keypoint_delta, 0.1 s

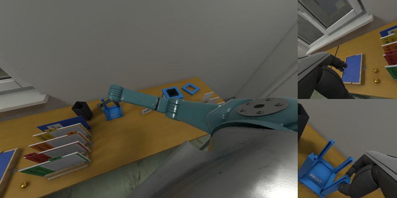R -196 526 444, -1 100 3, -32 -3 95, 4, tips 15 34 124, 16 60 125, 7 45 63. L -530 382 -19, 0 100 0, 84 0 -54, 96, tips 15 12 123, 21 -106 124, 4 -106 125. Base. Head -39 47. Camera 655, 0 73 68, 100 0 0

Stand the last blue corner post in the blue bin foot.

R498502501499499504501500495t501510497i502492497m500500500 L500500500 B500500500 E501500
